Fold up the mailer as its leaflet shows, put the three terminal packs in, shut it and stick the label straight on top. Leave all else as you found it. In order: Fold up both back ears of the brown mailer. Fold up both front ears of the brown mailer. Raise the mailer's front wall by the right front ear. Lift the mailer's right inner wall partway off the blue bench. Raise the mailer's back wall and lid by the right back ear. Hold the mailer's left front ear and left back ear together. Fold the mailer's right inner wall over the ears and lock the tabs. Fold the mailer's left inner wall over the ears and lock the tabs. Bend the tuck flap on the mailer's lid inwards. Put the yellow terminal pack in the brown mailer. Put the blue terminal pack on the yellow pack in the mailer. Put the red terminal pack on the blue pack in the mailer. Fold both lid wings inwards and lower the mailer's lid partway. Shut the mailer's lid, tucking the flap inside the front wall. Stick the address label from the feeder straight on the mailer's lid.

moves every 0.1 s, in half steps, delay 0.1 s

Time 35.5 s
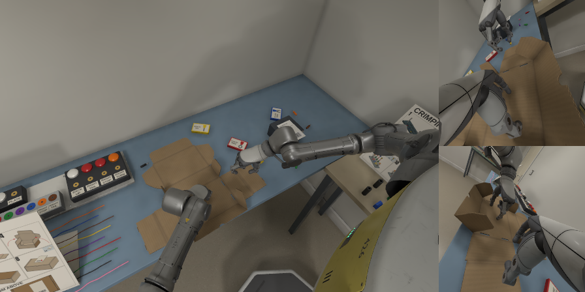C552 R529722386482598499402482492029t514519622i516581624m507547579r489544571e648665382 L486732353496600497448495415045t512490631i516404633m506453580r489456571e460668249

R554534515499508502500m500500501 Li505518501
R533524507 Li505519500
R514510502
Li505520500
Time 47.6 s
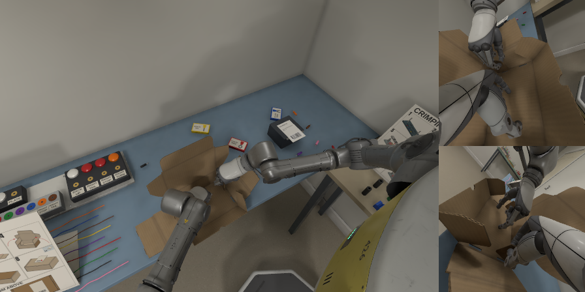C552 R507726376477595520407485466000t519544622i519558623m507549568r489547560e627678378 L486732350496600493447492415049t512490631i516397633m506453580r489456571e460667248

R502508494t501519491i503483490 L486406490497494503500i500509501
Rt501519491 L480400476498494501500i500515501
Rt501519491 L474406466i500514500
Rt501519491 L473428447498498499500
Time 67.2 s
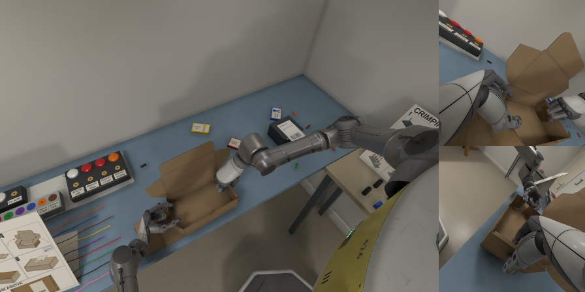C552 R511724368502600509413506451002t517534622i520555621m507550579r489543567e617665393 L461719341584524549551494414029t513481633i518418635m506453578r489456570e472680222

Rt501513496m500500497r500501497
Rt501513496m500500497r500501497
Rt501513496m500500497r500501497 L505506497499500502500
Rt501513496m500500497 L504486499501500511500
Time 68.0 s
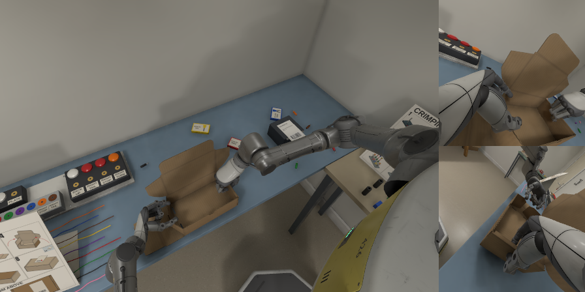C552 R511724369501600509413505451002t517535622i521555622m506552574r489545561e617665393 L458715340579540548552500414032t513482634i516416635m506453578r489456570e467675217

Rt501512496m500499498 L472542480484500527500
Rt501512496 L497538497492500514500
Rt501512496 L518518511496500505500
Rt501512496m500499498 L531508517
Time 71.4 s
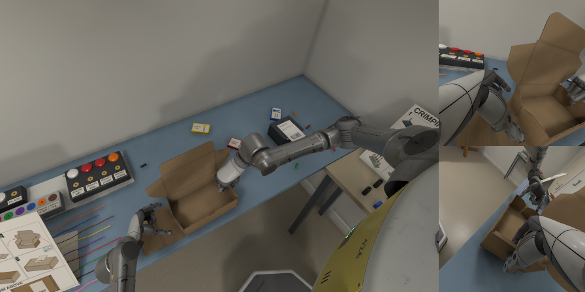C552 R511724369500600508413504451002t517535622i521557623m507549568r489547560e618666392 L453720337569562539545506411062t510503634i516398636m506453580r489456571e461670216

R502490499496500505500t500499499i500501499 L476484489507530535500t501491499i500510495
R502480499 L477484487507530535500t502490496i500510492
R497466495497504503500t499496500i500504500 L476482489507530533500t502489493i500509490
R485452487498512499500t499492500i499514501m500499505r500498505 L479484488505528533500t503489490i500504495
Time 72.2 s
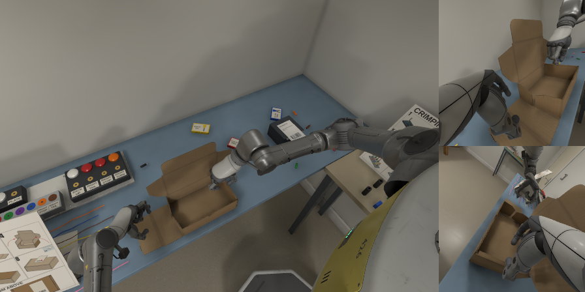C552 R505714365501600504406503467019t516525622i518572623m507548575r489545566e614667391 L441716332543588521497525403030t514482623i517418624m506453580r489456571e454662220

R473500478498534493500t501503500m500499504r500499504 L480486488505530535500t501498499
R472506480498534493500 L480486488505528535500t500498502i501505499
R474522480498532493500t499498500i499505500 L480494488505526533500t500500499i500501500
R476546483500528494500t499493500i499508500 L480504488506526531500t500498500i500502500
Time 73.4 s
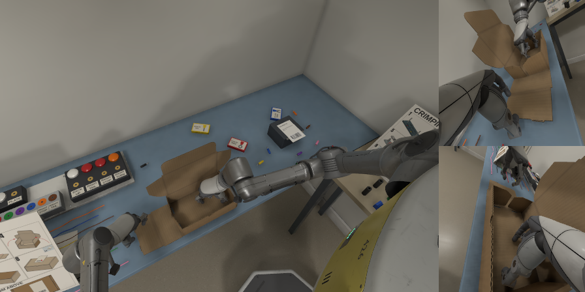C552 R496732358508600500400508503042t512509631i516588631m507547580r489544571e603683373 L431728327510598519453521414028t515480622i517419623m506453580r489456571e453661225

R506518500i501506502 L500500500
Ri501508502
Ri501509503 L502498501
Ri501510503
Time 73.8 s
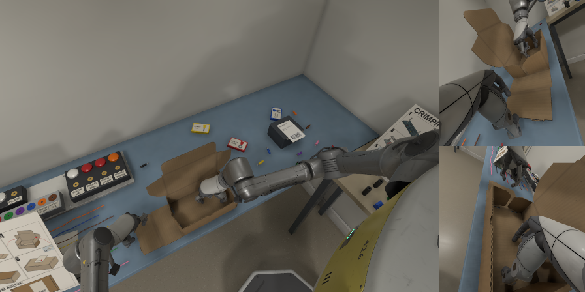C552 R496732359508600500400508503041t512510631i516587631m507547580r489544571e604683372 L431728327510598518453521414028t515480622i517419623m506453580r489456571e453661225

Ri501511502
L501498502
Ri500512501
Ri500513501
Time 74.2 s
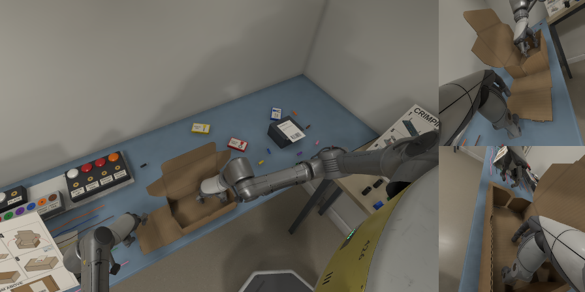C552 R496732359507600500400507503041t512510631i516588633m507547580r489544571e604683372 L432728328510598518453521414028t515480622i517419623m506453580r489456571e453661225

Ri500514501 L500498500
Ri500515501
L499500502
Ri500516500 L497512503500502500500
Ri501517500 L496526505
Ri501517499 L496534505500504500500
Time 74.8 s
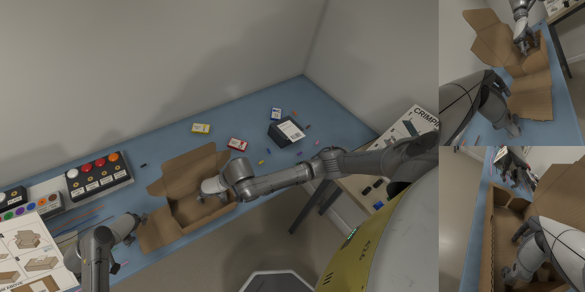C552 R496732359507600500400507503041t512510631i516588633m507547580r489544571e604683372 L431730328510598518452521415028t515480622i517419623m506453580r489456571e453661226

Ri501518499 L498532508
L506520510500502500500
Ri500519499 L516506511
L515502506
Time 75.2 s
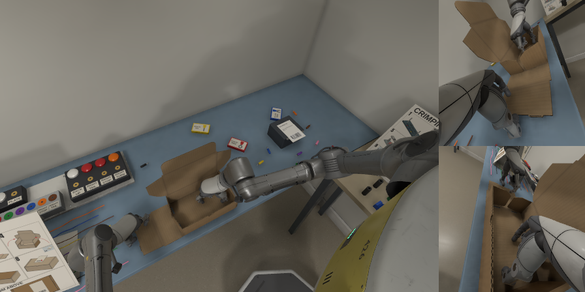C552 R496732359507600500400507503042t512510631i517589632m507547580r489544571e604683372 L432735330510598518450521416028t515480622i517419623m506453580r489456571e454663231

Ri500520499 L508502502t500499500
L506494502
L508482502t501496500
Ri500521499 L510468503
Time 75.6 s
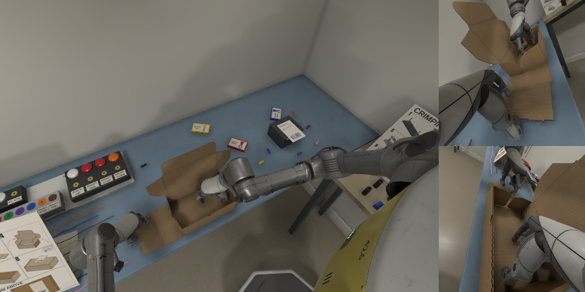C552 R496732359507600500400507503042t512510631i517589632m507547580r489544571e604683372 L433734330510598518450521416031t514483622i517419623m506453580r489456571e454663231

Ri500522499 L513462504t501494500
L520458510t501493500
Ri500523499 L525458513
L533462515t502492499
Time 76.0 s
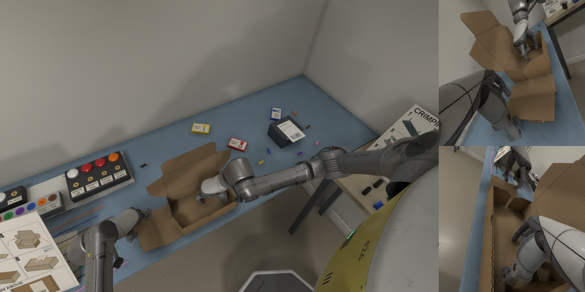C552 R496732359507600500400507503042t512510631i516589632m507547580r489544571e604683372 L435725332510598518450521416032t514484623i517419623m506453580r489456571e453661228

L533470515t502491498
L501496498t502490498
L461526477
L451556474e502504515
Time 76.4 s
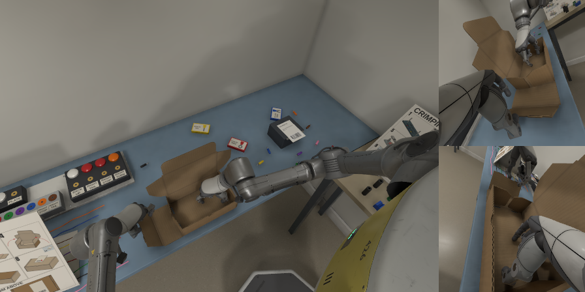C552 R497732359507600500400507503042t512510631i516591632m507547580r489544571e604683372 L436722332510598518450520416026t515478622i517419623m506453580r489456571e452660227

Ri500522498 L469570483
L496556499t500499500
L518528509t500500501
Ri500517499 L531492517t500499501
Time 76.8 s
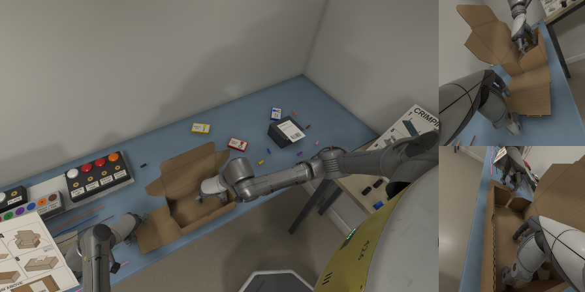C552 R496732359507600500400507503045t512510631i516596632m507547580r489544571e604683372 L431733330510598518450521416026t515478622i517419623m506453580r489456571e453662230

Ri501514500 L536464519
Ri501511500 L542446522
Ri502507500 L547440524t502487498
Ri502505500 L555444528t503484498
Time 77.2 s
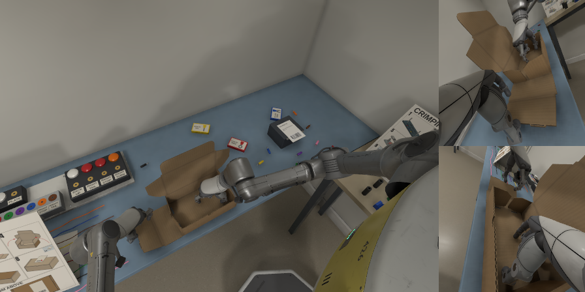C552 R496732358506600500400506503048t512510631i515601632m507547580r489544571e604683372 L436725332509598518450520416038t513490623i517419623m506453580r489456571e453661228

Ri502503501 L558450531t503482498
Ri502501501 L542472522t503483498
Ri503499501 L520490512t502488499
Ri502497501 L505498504t501494499
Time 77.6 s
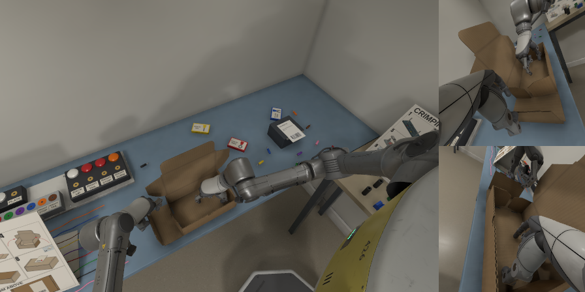C552 R496732359506600500400506503048t512510631i515602632m507547580r489544571e604684372 L445717337510598518450520416022t516474621i517419623m506453580r489456571e451660227

Ri502495501 Lt500498500
Ri502494501 L502498501t500501501
Ri502492501 L520482510t500502501
Ri502491502 L542462522t499503501
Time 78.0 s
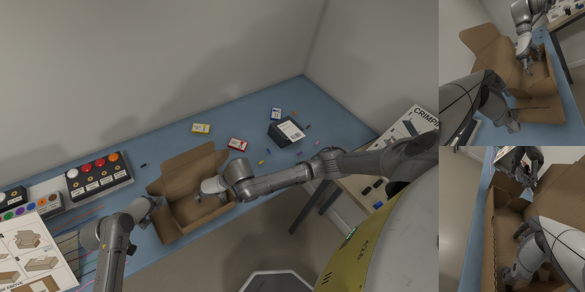C552 R495732359506600500400506503047t512510631i516600632m507547580r489544571e604684372 L445717337510598518451521416020t516472621i517419623m506453580r489456571e452660227

Ri502490502 L559454533t499504501
Ri502489502 L564460537t500504500
Ri502488501 L568470538t500503500
Ri502486501 L570480538
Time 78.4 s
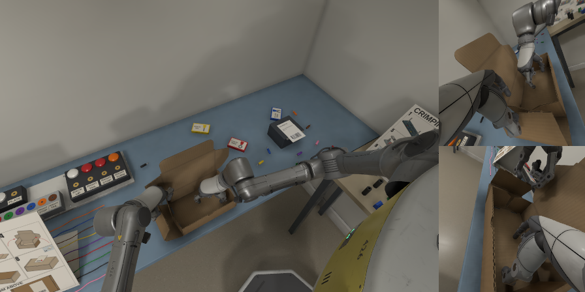C552 R495732359506600500400506503047t512510631i516599633m507547580r489544571e604684372 L456708344510598518450521416027t515479622i517419623m506453580r489456571e451660229

Ri502485501 L570492538
R511520499i503484501 L570502538
Ri503483500 L550504529
Ri503482500 L520500512500500500500
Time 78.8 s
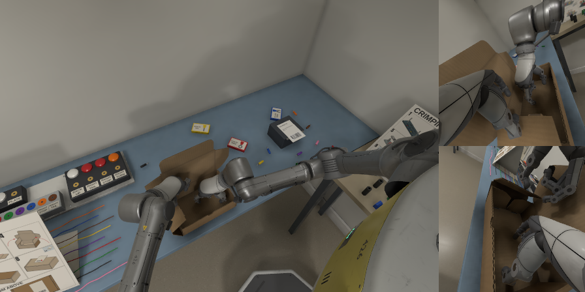C552 R495732359506600500400506503046t512510631i516598633m507547580r489544571e604684372 L471707352510598518450521416028t515480622i517419623m506453580r489456571e454663235

Ri503481500 L486468490
Ri502481500 L463434475t500501500i500499500
Ri502482500 L441436459502504501500t500502500
Ri502483500 L426462444504508499500
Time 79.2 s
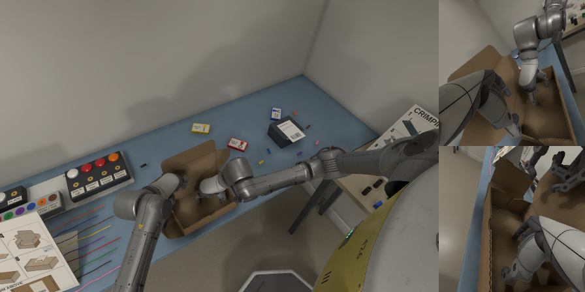C552 R495732359506600500400506503043t512510631i516592632m507547580r489544571e604684372 L466699349510598518450521416028t515480622i517418623m506453580r489456571e452661234

L417490433506510500500
L416506429506512500500
Ri502489500 L417514427504512499500
L416516429506512500500
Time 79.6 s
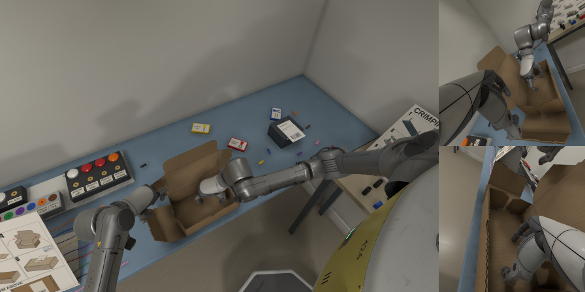C552 R495732359507600500400507503041t512510631i517587632m507547580r489544571e604684372 L449697335512597522444525421030t514481622i517418623m506453580r489456571e448653223

Ri501492500 L419520432506512502500
Ri501494501 L423524435504512501500
Ri501495501 L445540453502508501500
Ri501496501 L468560472502504501500
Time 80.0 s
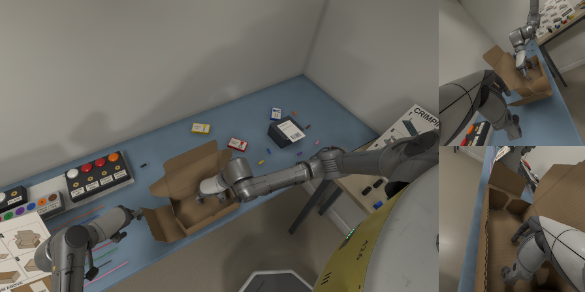C552 R495732359507600500400507503040t512510631i517587632m507547580r489544571e603683372 L432702321513596525438528427030t514482622i517418623m506453580r489456571e447651216

Ri501497501 L491568489
Ri500498501 L500562500
L503544503
Ri500499501 L504524501
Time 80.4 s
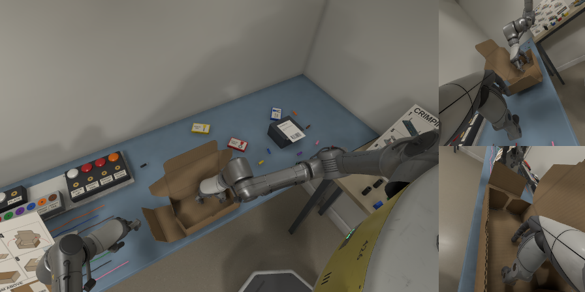C552 R495732359507600500400507503041t512510631i517587633m507547580r489544571e604683372 L429714319514595526437529428030t514482622i517418623m506453580r489456571e450656218

Ri500500501 L504508501
Ri500501501
Ri500502501
Ri500503501
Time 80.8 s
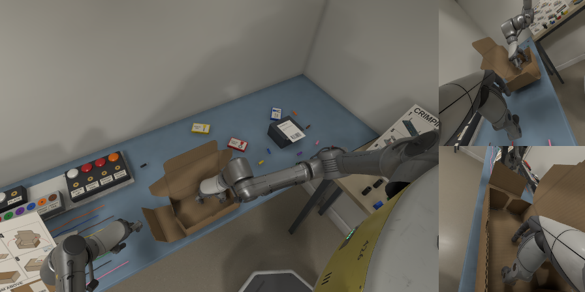C552 R495732358507600500400507503041t512510631i516588632m507547580r489544571e604683372 L430717319514596526437528428030t514482622i517418623m506453580r489456571e451657219

L502500501
Ri500504502 L512520501e501504502
L524542503
Ri500505502 L537546510
Ri500506501 L547536517502504499500
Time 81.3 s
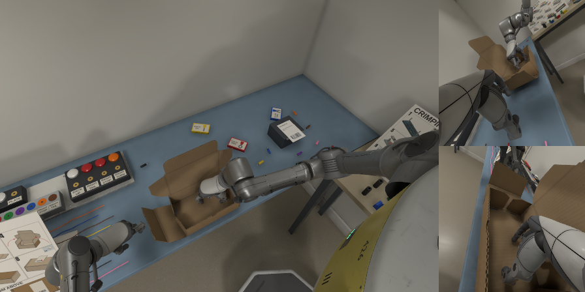C552 R495732358507600500400507503041t512510631i516588633m507547580r489544571e604684372 L431720319514596526437528428030t514482622i517418623m506453580r489456571e451658219

Ri500507501 L551514527504510499500
L553496534505516497500
Ri500508501 L550480537504520495500
L550474537504522493500i499499500
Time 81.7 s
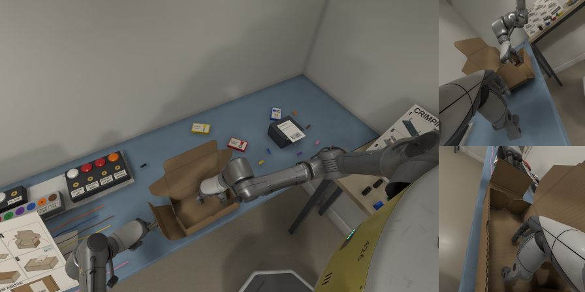C552 R496732358507600500400507503042t512510631i516589633m507547580r489544571e604684372 L442726324516595527433531433030t514482622i517418623m506453580r489456571e454663222

Ri500509500 L548472536506524493500
L548476536506526493500
Ri500510500 L549480539506524493500
Ri500510501 L553486540504520493500
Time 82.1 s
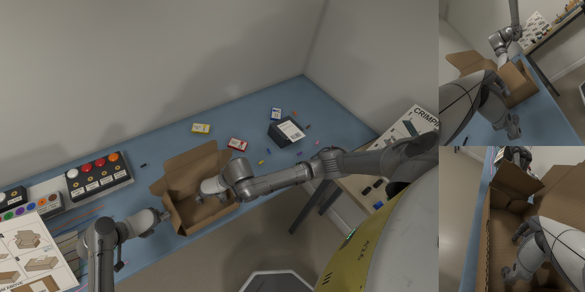C552 R496732358507600500400507503042t512510631i517589633m507547580r489544571e604684372 L451721330524593527425536445030t514481622i516418623m506453580r489456571e454663231

L554492536502514494500e505502541
Ri500511501 L553498534501508498500t500499500i500500501
L552500529499504502500t500498500
Ri499512501 L549502526496500505500t500499500i499497503
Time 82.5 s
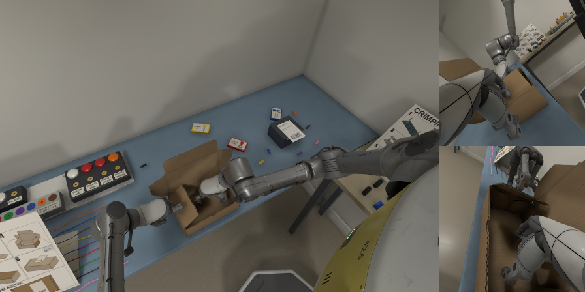C552 R496732359507600500400507503042t512510631i517590632m507547580r489544571e604683372 L462718338532591526420540455027t514482622i517423621m506453580r489456571e455664239

L532510519491498516500
Ri499512501 L516520511484496527500t500496499i501505499m500500499
Ri499512501 L505524504480496534500t501486498i502514496m500500497r500500497
L502520501480496536500t502475494i504524491
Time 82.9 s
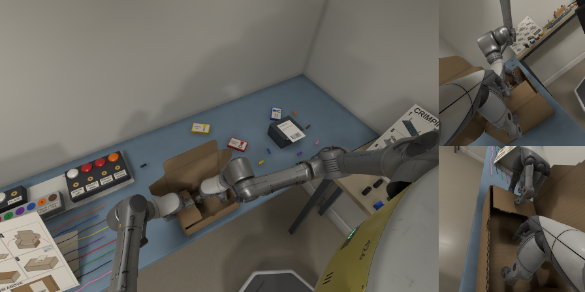C552 R496732358507600500400507503042t512510631i517590632m507547580r489544571e604683372 L470719342525594522417532454027t515480622i517421623m506453580r489456571e455664241

Ri499513500 L502516501480498536500t502477494m500500497r500500497
L504516499480498536500t501478494i502514495m500500497r500500497
L510514501480498536500t501486497i500501502m500500497r500500497
Ri500515500 L512514501480496534500t500492500i499494505m500500497r500500497
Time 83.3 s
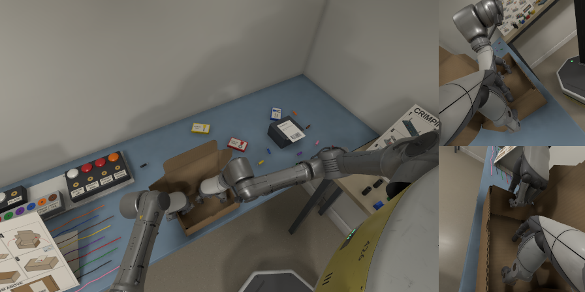C552 R496732358507600500400507503042t512510631i516589633m507547580r489544571e604683372 L468723342496600506414499449007t517470620i520441617m507453576r489456567e453660244

L512514501480496534500t500497501i498491506m500500497r500499497
Ri500516500 L512514501478498535500t500498501i499494503
L510516503478498535500t500498499i500502499m501500500r500501500
Ri499516500 L506520502480498534500t500497498i501506496m500500502r500501502
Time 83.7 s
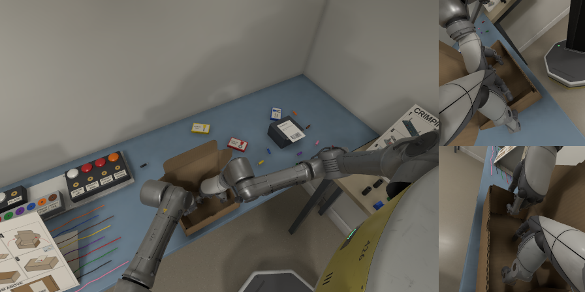C552 R496732358507600500400507503042t512510631i516590633m507547580r489544571e604683372 L468725341471595491419471450013t516472621i519433622m507453572r489455564e453659250

L506524502483498531500t501496498
L504528501485498525500t500498501i499497503m499500507r500500507
L501524498t501483498i500505501m500500504r500500504
L497516497496500505500t503471492i502514495m500499500r500499500
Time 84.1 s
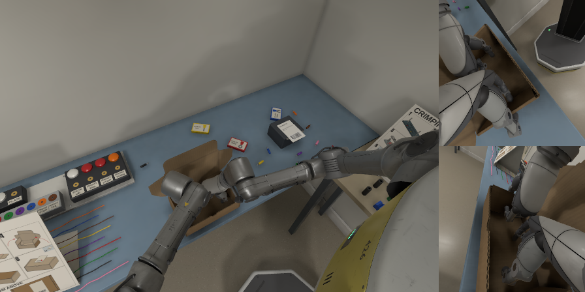C552 R496732358507600500400507503043t512510631i516591633m507547580r489544571e604683372 L468729341452585479428448454016t515478621i520438618m507453575r489456566e456659259

Ri499516499 L493508494t504464487i505523487m500500497r500500497
Lt504466488m500500497r500500497
L499506496t503468488i504520488m500500497r500500497
L499506496t503469489i504519489m500500497
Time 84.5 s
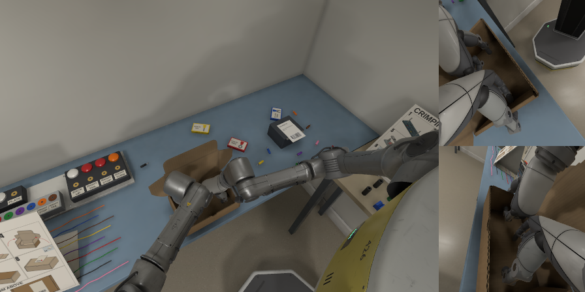C552 R496732358507600500400507503043t512510631i516591633m507547580r489544571e604683372 L467729341450584478430446454009t516472621i520440619m507453574r489456567e456659259

L499506496t503469489m500500497r500499497
L499506496t503469488i503518490m500500497r500499497
L497506495t503469488m500500497
Lt503470488m500499497r500499498
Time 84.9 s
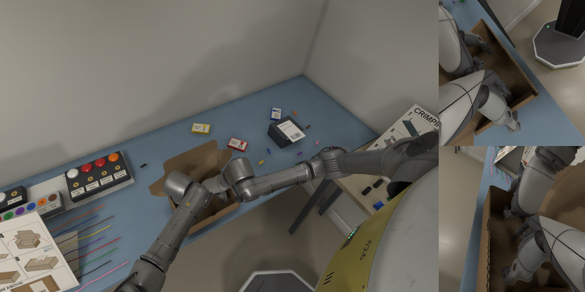C552 R496732358507600500400507503043t512510631i516591632m507547580r489544571e604683372 L467729341450584478429446454008t516472621i520441619m507453571r489455563e456659259

Ri498517500 Lt503470488r500499498
Lt503471488i503519489m500499499
Lt502475491i502516491r500499499
L497502495t501489497i501507497r500500501
L494496492t501497501i498490504m500501509r500503509
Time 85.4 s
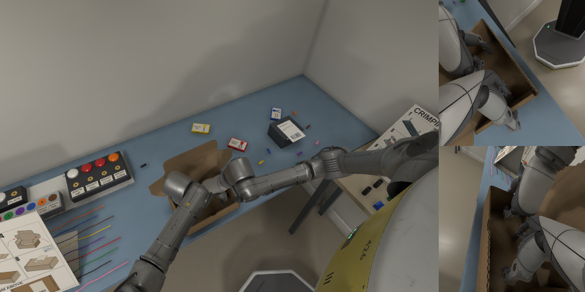C552 R496732358507600500400507503043t512510631i516591633m507547580r489544571e604683372 L467729341450584478430446454008t516471621i520441620m507452568r489454560e456659259

L492488492502500494500i497488504r500502508
Ri499518499 L491482493508502486500t501496500i497487504
L495480496512502479500i497492502m500500506r500500504
Ri498518498 L494480498513502477500i499498500
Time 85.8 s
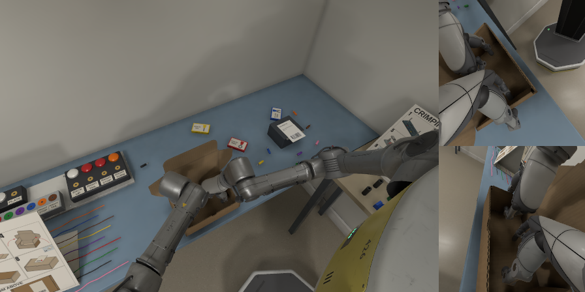C552 R496732358507600499400507503043t512510631i516591633m507547580r489544571e604683372 L466727340454587481427451453011t517468622i518429624m507453576r489456568e454658256

L494490498516498473500t500495499i501510497m500500501r500500501
L494504498517496469500t501491497i503517494m500500497r500500497
L495516496517496469500t501488496i503518493
Ri499516499 L496522499516500473500t500489496i502511495m500500497r500500497
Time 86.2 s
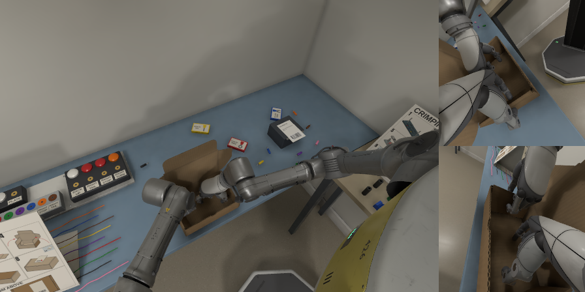C552 R496732358507600500400507503043t512510631i516593632m507547580r489544571e604683372 L466725340472596491420471448007t517466622i518432623m507453578r489456570e452658249

L499528498512500480500t500489497i501507498m500500497r500500497
L497536497508500488500t501488498i501505499m500500497r500500497
L495542495505500491500t501488498i501505499m500500497r500499497
Ri500514499 L495546495t501487498m500500498r500499497
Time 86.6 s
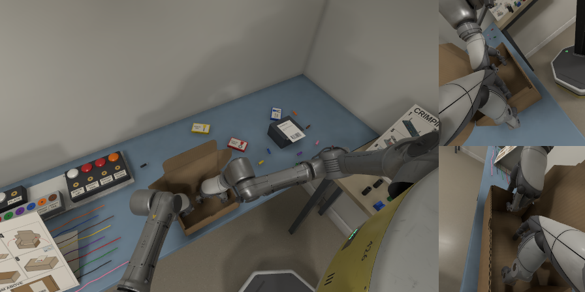C552 R497732358507600500400507503044t512510631i516594632m507547580r489544571e604683372 L467727341486599500417488446005t517467621i520440620m507451572r489456565e453661245

Ri500513500 L494544492500500494500t501486497r500499498
Ri500512500 Lt501486497i500502499m500502499r500499499
Ri500511500 Lt501485497
Ri499510500 Lt501487498i500501500m500501500
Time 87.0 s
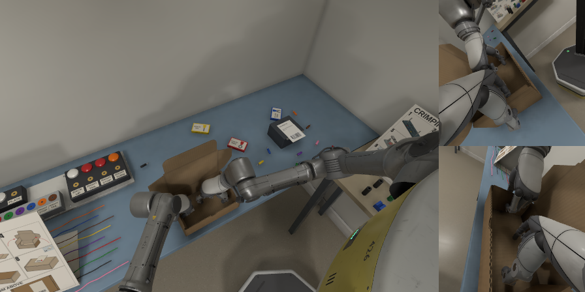C552 R497732358507600500400507503045t512510631i516595632m507547580r489544571e604683372 L467729341487599502416490447007t517469621i520442619m507449569r489453559e454661245

L493518490501498490500t500494499
Ri499509500 L493498490504498487500t500499500i500500501m500500501
L492480492507498483500t500501500i500500499
Ri499508501 L494462492506498485500i500500499
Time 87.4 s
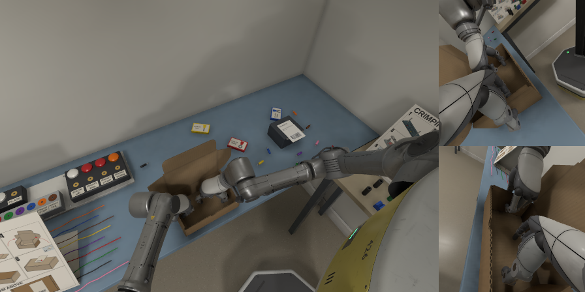C552 R496732358506600500400506503045t512510631i516595632m507547580r489544571e604683372 L467729341489599503416492447009t516470621i520441620m507448569r489453559e454661244

Ri499507501 L498448493505500489500t500500499i500500499
L501448496t500502500i500498500m500500501r500500501
Ri500506500 L500464500t500503500i500497500m500500501
L501480502
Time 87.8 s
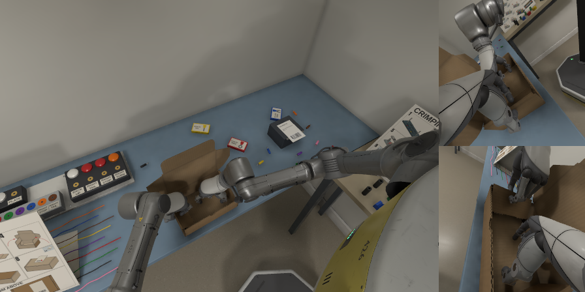C552 R496732358506600500400506503045t512510631i516595633m507547580r489544571e604683372 L466720340496600506415500447012t516472621i520439620m507449569r489453560e451659240

Ri500504500 L501492502
hold
Ri500503501 L500500500
Ri500502501
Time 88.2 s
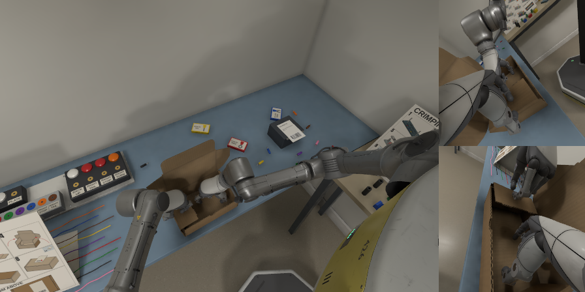C552 R496732358507600500400507503045t512510631i516595632m507547580r489544571e604683372 L466717340497600506415500447015t516474622i520436620m507449570r489453561e450658240

Lt500499499
Ri500501501 Li500501500
hold
Ri500500501 L500504500
hold
Ri501499502 Lt500499500
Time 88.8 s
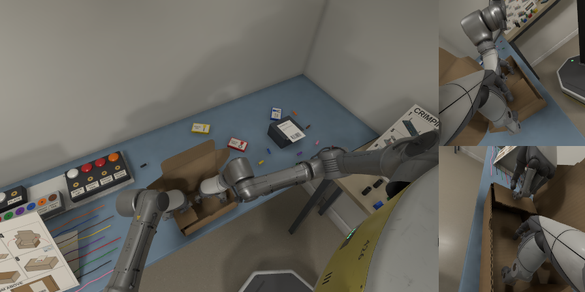C552 R496732358507600500400507503045t512510631i516595632m507547580r489544571e604683372 L466717340497600506415500447015t516474621i520437620m507449570r489453561e450658241

Ri501498502 L502502501
hold
Ri501498501 L500502500501500498500t500502501i499493501m500501502r500502502
Ri500498501 L495502496504500495500t499505501i497486502m500503506r500502505
Ri500497500 L489502495507502491500t499506502i497485503m500503507r500501506
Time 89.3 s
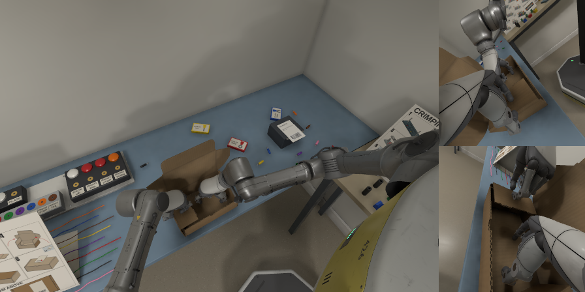C552 R495732358506600500400506503044t512510631i516594633m507547580r489544571e604683372 L466717340497600506415500447015t516474620i520437620m507449570r489453561e450658240

L487502494507502490500t499504501i497487503m500502507r500501506
L488502497507502490500t499503501i498489502r500501505
Ri501496501 L496504499508502488500t499505503i498488501m500501503r500502504
L501504502508502488500t499505504i499489502r500501503
